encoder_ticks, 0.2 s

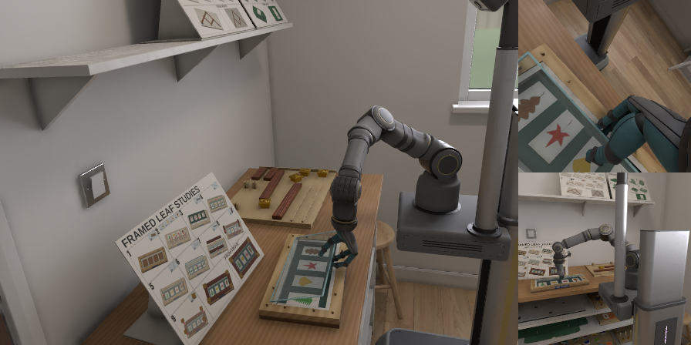R joints -22 53 58 83 -49 69 -97, 338 398 64, 64 4 -77, -77 -4 -64, 24, tips 9 8 104, 19 43 106, 3 45 105. Torso joints 559. Base. Camera 170 1364 702, 32 -88 -36, -95 -32 -7
1795,2653,2705,2988,1491,2836,948,24,9,8,104,19,43,106,3,45,105,559,0,0,2048

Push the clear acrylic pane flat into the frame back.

1804,2702,2722,2929,1541,2881,892,23,9,8,104,19,42,106,3,45,105,559,0,0,2048
